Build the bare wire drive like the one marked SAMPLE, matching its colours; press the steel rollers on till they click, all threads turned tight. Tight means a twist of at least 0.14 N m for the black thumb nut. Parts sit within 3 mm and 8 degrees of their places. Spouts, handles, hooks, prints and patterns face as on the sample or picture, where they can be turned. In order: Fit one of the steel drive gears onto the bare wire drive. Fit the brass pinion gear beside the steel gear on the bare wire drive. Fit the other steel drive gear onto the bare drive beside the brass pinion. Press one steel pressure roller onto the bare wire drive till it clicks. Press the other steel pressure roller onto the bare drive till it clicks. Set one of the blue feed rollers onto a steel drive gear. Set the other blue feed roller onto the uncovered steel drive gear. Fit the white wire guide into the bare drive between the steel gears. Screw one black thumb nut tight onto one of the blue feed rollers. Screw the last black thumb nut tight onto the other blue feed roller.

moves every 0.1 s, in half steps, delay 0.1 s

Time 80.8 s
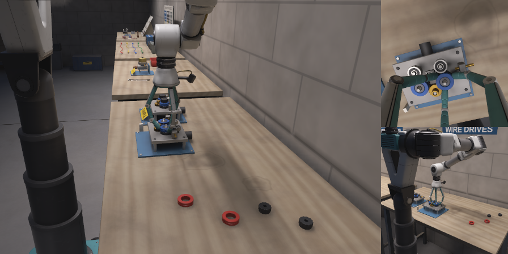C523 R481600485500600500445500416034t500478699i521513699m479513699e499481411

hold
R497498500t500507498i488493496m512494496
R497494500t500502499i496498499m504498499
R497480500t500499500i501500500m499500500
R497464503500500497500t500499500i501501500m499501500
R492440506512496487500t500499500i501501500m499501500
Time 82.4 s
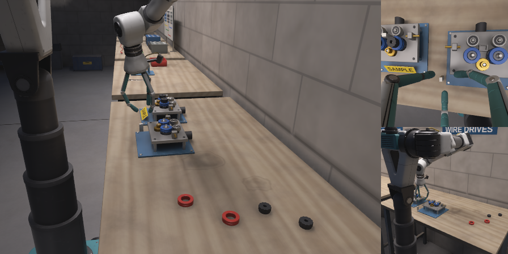C523 R459592512510598517473519406048t500470699i526515700m474516699e495476433

R478546529470492518500
R491528513481496512500
hold
hold
hold
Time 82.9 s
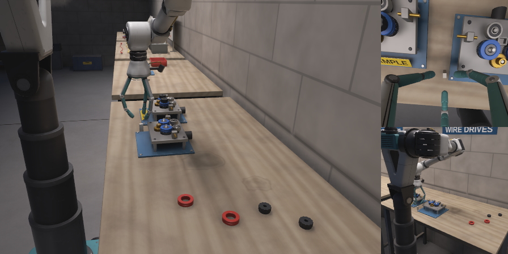C523 R455600515500600500477500403048t500470699i526515700m474516699e491486445

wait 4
R499500499
hold
hold
R499500501500474500500t500504501i495497500m505497500
R499498501500446500500t500510501i491494500m509494500
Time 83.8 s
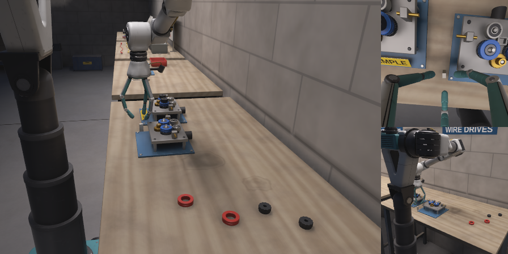C523 R455600515500600500480500402046t500470699i525515700m475515699e491486445

R499498501500412500500t500501500i498498500m502498500
R497498500500388500500t500506498i492495498m508495498
R497498500500372500500t500504500i497499500m503498500
R497498500501364499500t500506499i495497499m505497499
R499498501501362499500t500499501i501500501m499501501
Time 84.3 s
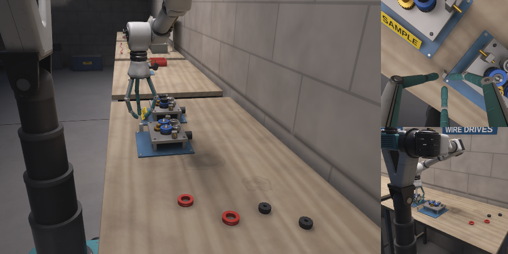C523 R455600515500600500551500414025t500480699i516509699m484509699e491486445

R499500501500360500500t500501500i499499500m501500500e500490503
R499500501500360500500t500505499i494497498m506497498
R499500501500360500500t500501500i500501500m500500501
R497498500500360500500t500499501m498501501
R497498500500360500500
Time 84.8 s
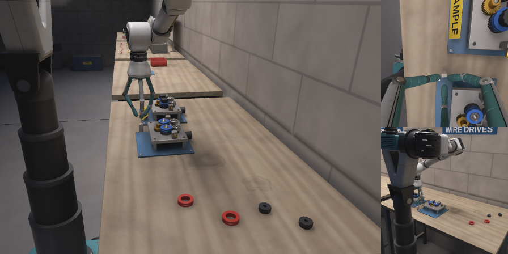C523 R455600515500600500600500492023t500481699i515509699m485509699e490484446

R497498500500360500500
R497498500500360500500
R497498500500360500500
R497500500500362500500
R499500501500376500500
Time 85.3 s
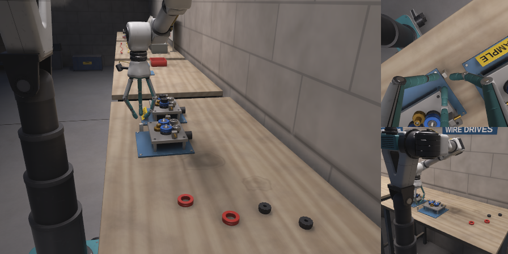C523 R455600515500600500564500577026t500480700i516510699m483510700e490484446

R499500501500398500500e497496506
R499498501500432500500
hold
hold
hold
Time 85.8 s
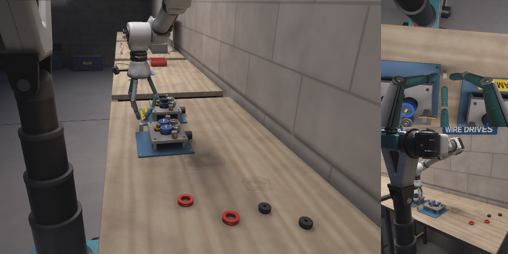C523 R455600515499600500522500597026t500480700i516510699m483510700e490484446

hold
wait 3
R499508501t500501500i500499501m501499500
R500520503500502500500
R500536503500504500500i500499500e498540496
R500546503e497560492
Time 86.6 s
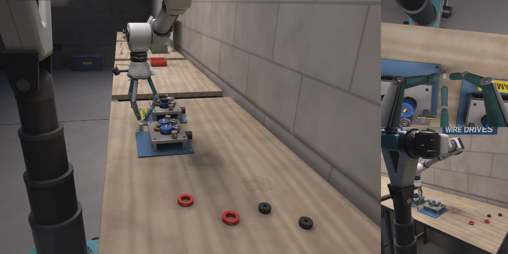C523 R455602515499600500522500597025t500481700i516509700m484509699e490486446

R497544500e497558492
R497536500500502497500e496542496
R497522500
hold
R499504501500500500500
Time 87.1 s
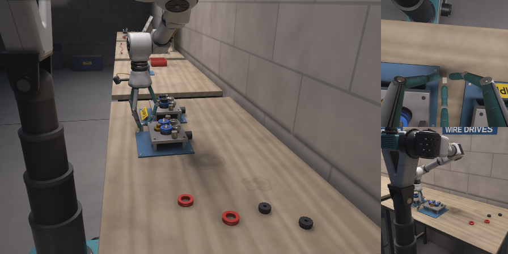C523 R456609515500600500524500597024t500481700i516509699m484509699e489493446

hold
hold
hold
R497498500t500504500i498499500m502499500
Rt500506500i496498500m504498500
